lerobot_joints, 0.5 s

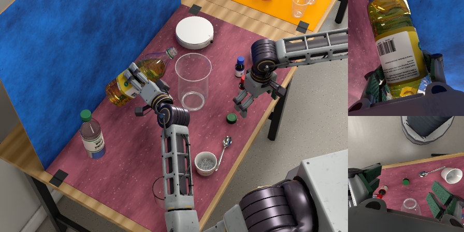R joints 95 10 -102 88 -85 78 -122, 520 90 173, 1 0 -100, -32 95 0, 112. L joints 5 28 -2 108 -13 -40 -14, 703 427 203, 94 26 -20, 0 60 80, 76. Torso joints 343. Camera -356 546 1527, 55 -12 -83, -25 -97 -3
{"right_j1.pos": 95.5, "right_j2.pos": 10.2, "right_j3.pos": -102.3, "right_j4.pos": 88.1, "right_j5.pos": -84.8, "right_j6.pos": 78.5, "right_j7.pos": -122.0, "right_grip.pos": 100, "left_j1.pos": 4.7, "left_j2.pos": 28.1, "left_j3.pos": -2.3, "left_j4.pos": 107.9, "left_j5.pos": -12.9, "left_j6.pos": -40.0, "left_j7.pos": -14.0, "left_grip.pos": 67, "t1.pos": 343.3}

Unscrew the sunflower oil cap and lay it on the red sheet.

{"right_j1.pos": 99.0, "right_j2.pos": 15.3, "right_j3.pos": -100.0, "right_j4.pos": 96.9, "right_j5.pos": -82.4, "right_j6.pos": 81.6, "right_j7.pos": -118.7, "right_grip.pos": 100, "left_j1.pos": 4.5, "left_j2.pos": 30.0, "left_j3.pos": -5.4, "left_j4.pos": 107.0, "left_j5.pos": -27.8, "left_j6.pos": -38.0, "left_j7.pos": -19.5, "left_grip.pos": 63, "t1.pos": 343.4}
